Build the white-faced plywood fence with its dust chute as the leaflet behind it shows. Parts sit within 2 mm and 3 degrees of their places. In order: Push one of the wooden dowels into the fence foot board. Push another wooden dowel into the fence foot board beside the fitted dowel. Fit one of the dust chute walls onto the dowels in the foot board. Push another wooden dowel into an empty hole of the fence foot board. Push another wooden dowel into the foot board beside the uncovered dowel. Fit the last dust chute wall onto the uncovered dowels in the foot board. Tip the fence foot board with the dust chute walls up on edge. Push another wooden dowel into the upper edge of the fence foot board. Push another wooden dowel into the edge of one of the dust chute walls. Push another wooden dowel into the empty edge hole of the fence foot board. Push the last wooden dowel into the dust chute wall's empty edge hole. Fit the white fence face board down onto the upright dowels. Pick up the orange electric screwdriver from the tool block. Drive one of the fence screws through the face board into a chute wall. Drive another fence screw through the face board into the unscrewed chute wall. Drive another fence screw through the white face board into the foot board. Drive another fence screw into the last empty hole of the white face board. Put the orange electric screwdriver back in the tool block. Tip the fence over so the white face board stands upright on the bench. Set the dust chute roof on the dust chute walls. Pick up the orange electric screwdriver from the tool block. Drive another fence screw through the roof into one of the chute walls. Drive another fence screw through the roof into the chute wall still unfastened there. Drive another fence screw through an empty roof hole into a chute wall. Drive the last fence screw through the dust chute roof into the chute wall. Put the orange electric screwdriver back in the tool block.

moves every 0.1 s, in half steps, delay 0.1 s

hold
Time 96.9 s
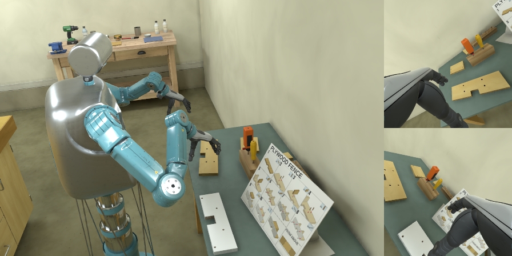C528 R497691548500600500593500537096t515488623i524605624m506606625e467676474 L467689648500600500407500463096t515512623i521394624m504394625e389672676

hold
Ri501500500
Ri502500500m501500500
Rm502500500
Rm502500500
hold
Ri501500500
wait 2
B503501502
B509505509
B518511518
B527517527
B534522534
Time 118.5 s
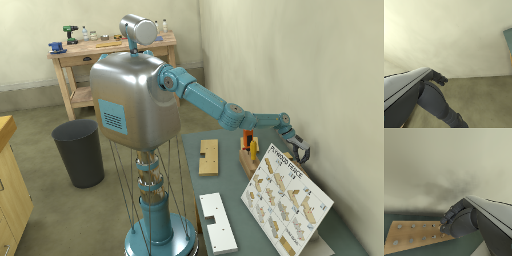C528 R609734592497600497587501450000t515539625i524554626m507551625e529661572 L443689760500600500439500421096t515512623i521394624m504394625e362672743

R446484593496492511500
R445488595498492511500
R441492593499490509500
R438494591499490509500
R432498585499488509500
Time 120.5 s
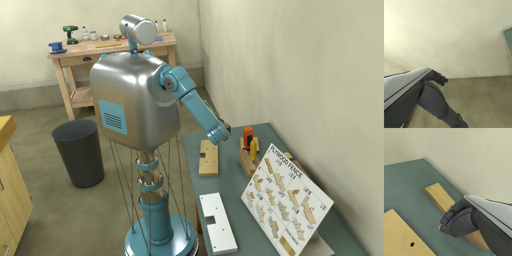C528 R522739661497600498600503505000t515539625i524554626m507551625e512689589 L443689760500600500439500421096t515512623i521394624m504394625e362672744

R455532518
R482532508
R497526501
R500516500
R500508500
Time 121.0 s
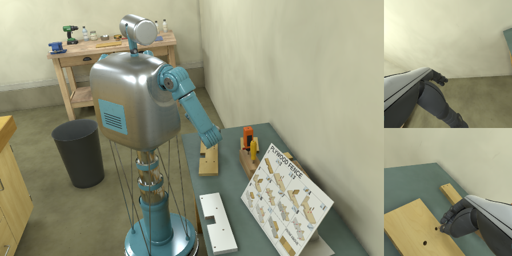C528 R511747665500600500599500513000t515539625i524554626m507551625e506694592 L443689760500600500439500421096t515512623i521394624m504394625e362672744

hold
R500500500
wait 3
R500500500500498500500
R500504500
R501510503e505498503
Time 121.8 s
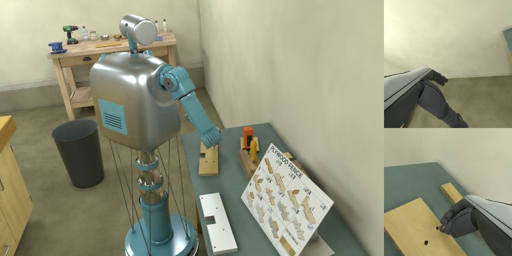C528 R511748665500600500599500513000t515539625i524554626m507551625e505694591 L443689760500600500439500421096t515512623i521394624m504394625e362672744

R501514503
R502512501
R500508500
R500506500
hold
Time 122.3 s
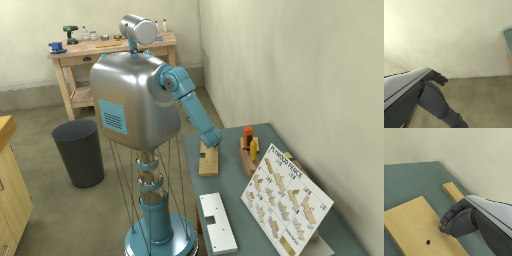C528 R511751666500600500599500514000t515539625i524554625m507551625e506694592 L443689760500600500439500421096t515512623i521394624m504394625e362672744

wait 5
Rt501503499i500499500m500501500
Rt500498499i500503500m500506500
Rt500493500i500508500m500511501
Rt500492500i501509500m500512501
Rt500493500i500508500
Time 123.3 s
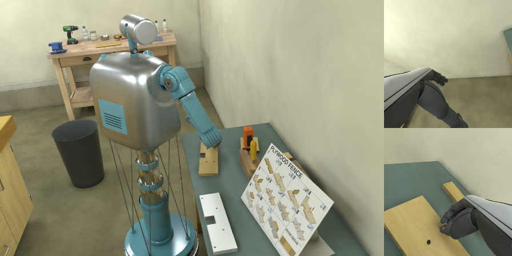C528 R511751666500600500599500514004t515537624i524556625m506555625e506694592 L443689760500600500439500421096t515512623i521394624m504394625e362672744

Ri500504500
hold
hold
R500496500
R500488500
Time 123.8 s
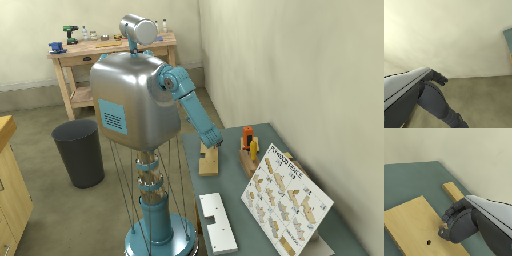C528 R511751666500600500599500514019t515530624i524564625m506563625e506694592 L443689760500600500439500421096t515512623i521394624m504394625e362672744

R503480499
R504478500
R509482501
R515488502
R520494502
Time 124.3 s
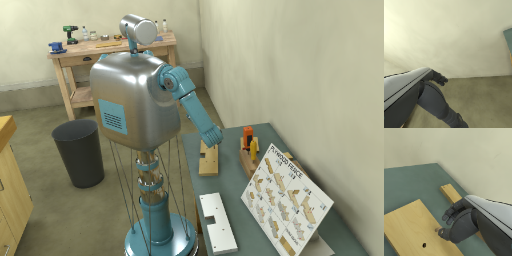C528 R512747666500600500599500514019t515530624i524564625m506563625e507694592 L443689760500600500439500421096t515512623i521394624m504394625e362672744

R518500501
R513508501
R507514500
R501518498
R497520501
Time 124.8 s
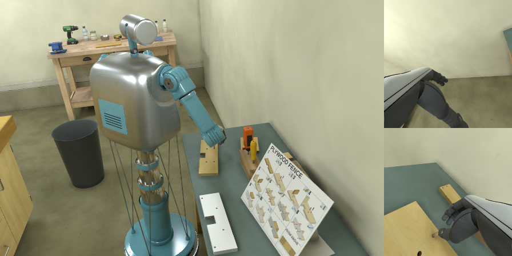C528 R516748666500600500599500514019t515530624i524564625m506563625e508693592 L443689760500600500439500421096t515512623i521394624m504394625e362672744

R498522499
R497526498
R497530498t502499501
R498534496
R498534496t504498502
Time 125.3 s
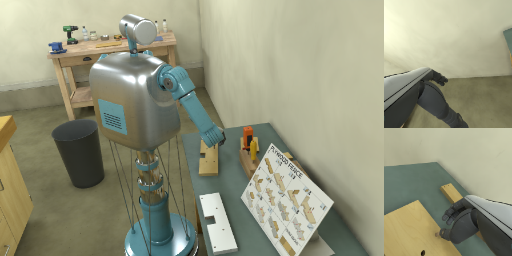C528 R515750667500600501599500514017t512532623i524564625m506563625e507693592 L443689760500600500439500421096t515512623i521394624m504394625e361672743

hold
Rt506497502
Rt507495502
hold
R501530494t508494503
R501516494t509494503e503498499
R503496495
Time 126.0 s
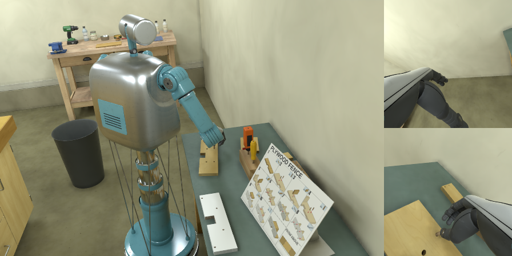C528 R515750667499600501599501514016t512532623i524564625m506563625e507693592 L442689760500600500439500421096t515512623i521394624m504394625e361672743

R503472499t507494502
R507448500501502498500t501498500
R534442490499502502500t496502499
R565450480497504505500t495503499
R589458475496504507500t496502499e552452475
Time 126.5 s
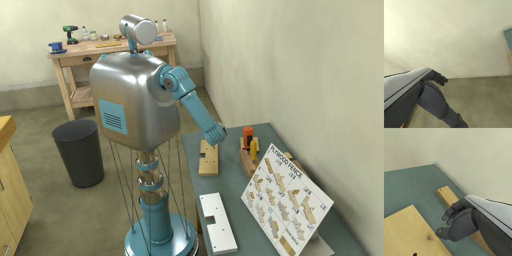C528 R518741665499600500599501513021t519528626i524564625m506563625e511691591 L443689760500600500439500421096t515512623i521394624m504394625e361672744

R598462471498506508500e556446472
R603466467495508509500
R603470463493508508500
R602476460494508506500
R601482455494510506500
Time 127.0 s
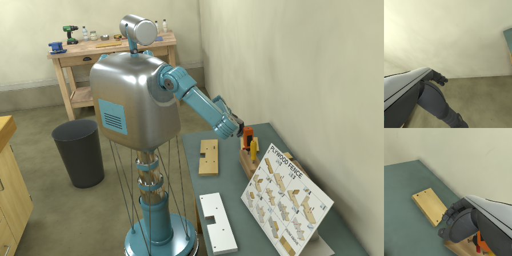C528 R544732657491600496599509507019t515530625i524564625m506563625e524677584 L443689760500600500439500421096t515512623i521394624m504394625e362672744

R596490447494514506500
R593496441494516503500
R586502432493518500500e514462480
R579506424492518498500e510462478
R573510418491520495500e506468478
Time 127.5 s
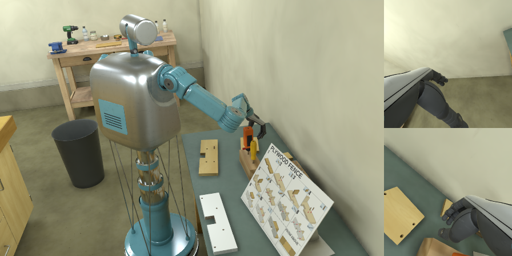C528 R568729642486599492599514493019t515530625i524564625m506563625e529667578 L443689760500600500439500421096t515512623i521394624m504394625e362672744

R568514415492520493500
R565514413496522491500
R561516411497522489500
R560518410497522489500
R561518408500522488500
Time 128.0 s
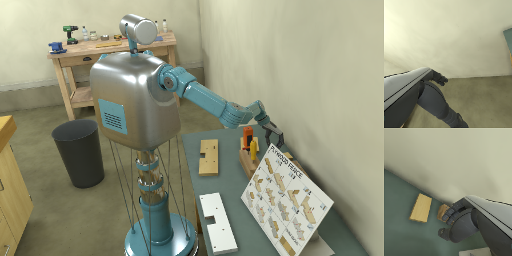C528 R587733619490599489596507474019t515530625i524564625m506563625e530659572 L443689760500600500439500421096t515512623i521394624m504394625e361672743

R556524408503522488500
R554528407504522489500
R548530405508522491500
R545530408510520492500
R533524424508516493500
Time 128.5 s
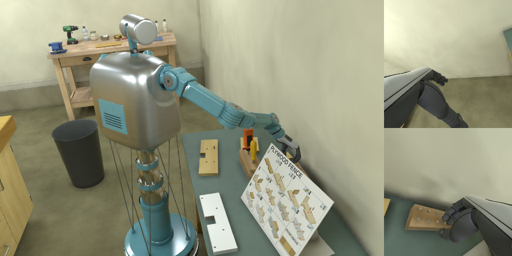C528 R602739595497600494589500455019t515530625i524564625m506563625e528659569 L443689760500600500439500421096t515512623i521394624m504394625e361672743

R522516443507510495500
R512510463505506499500
R508506479503504499500
R505502491
hold
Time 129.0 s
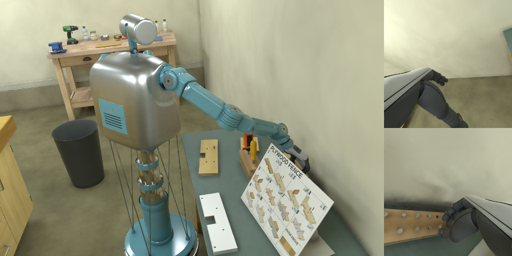C528 R608743581500600500585500447019t515530625i524564625m506563625e527660569 L443689760500600500439500421096t515512623i521394624m504394625e361672743

hold
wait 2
R500514500
R500524500
R500528500
R500522500
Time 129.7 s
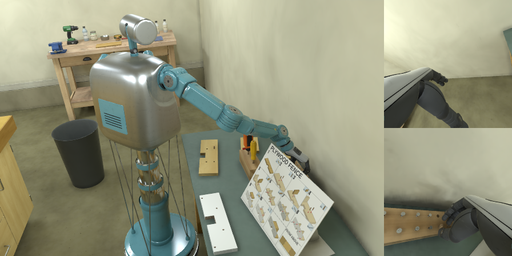C528 R608746581500600500585500447019t515530625i524564625m506563626e527663570 L443689760500600500439500421096t515512623i521394624m504394625e361672743

R500514500
hold
hold
Rt500504500i500497500m500497500
Rt500506500i500495500m500495500
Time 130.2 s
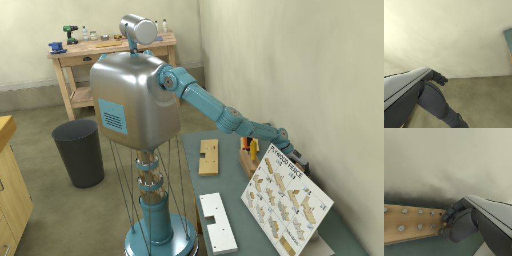C528 R608749581500600500585500447019t515530625i524564625m506563625e526665572 L443689760500600500439500421096t515512623i521394624m504394625e361672743

Rt500501500i500495500m500495500
Ri500494500m500495500
Ri500494500m500495500
Ri500494500m500495500
Ri500494500m500494500
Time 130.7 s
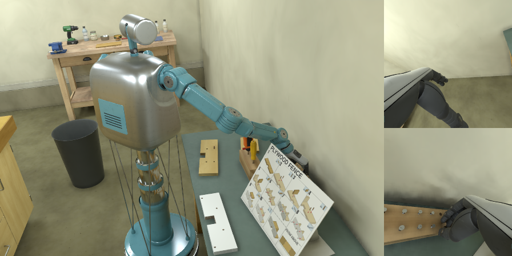C528 R608749581500600500585500447011t515531625i524557626m506556626e526665572 L443689760500600500439500421096t515512623i521394624m504394625e361672743

Rt501506499i499498499m500498499
Rt501507499i499498499m500499499
Ri499498499m500499499
R500500500
hold
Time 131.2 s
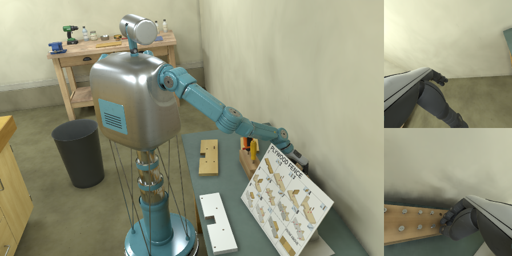C528 R608749581500600500585500447001t516536624i524553626m506552625e526665572 L443689760500600500439500421096t515512623i521394624m504394625e361672743

Rt500503499
hold
hold
hold
hold
